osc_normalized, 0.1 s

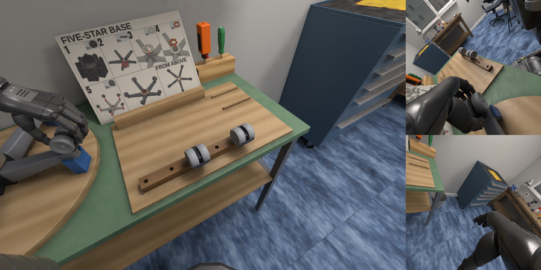R 326 -360 255, 1 0 -100, 100 0 1, 96, tips 15 -12 123, 21 106 124, 4 106 125, -13 107 122, -28 104 102. L 281 456 139, -3 3 -100, -50 87 4, 55, tips 15 -10 124, 21 -80 125, 4 -80 125, -13 -78 122, -28 -88 110. Base. Head 22 39. Camera 158 32 432, 60 29 -74, 37 -93 -6

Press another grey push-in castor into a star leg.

[0.000, 0.000, 0.000, 0.000, 0.000, 0.000, -1.00, 0.000, 0.000, 0.000, 0.000, 0.000, 0.000, 0.000, 0.000, 0.000, 0.000, 0.000, 0.000, 0.000, 0.000, 0.000, 0.000, 0.000, 0.000, 0.000, 0.000, 0.000, -0.58, 0.000, 0.007, 0.000, 0.000, -0.013, 0.000, 0.000, -0.012, 0.000, 0.000, -0.015, 0.000, -0.003, -0.023, -0.007, 0.000, 0.000, 0.000, 0.000, 0.000]
